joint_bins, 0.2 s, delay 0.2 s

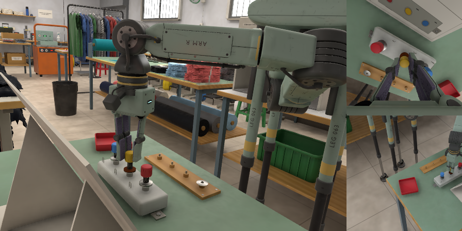R joints -28 110 89 93 69 91 -78, 722 -183 893, 0 0 -100, 23 -97 0, 21. Torso joints 579. Camera 1133 233 1143, -77 -58 -27, -61 79 7

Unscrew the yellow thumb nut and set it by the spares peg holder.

128 129 129 128 126 126 84 32 128
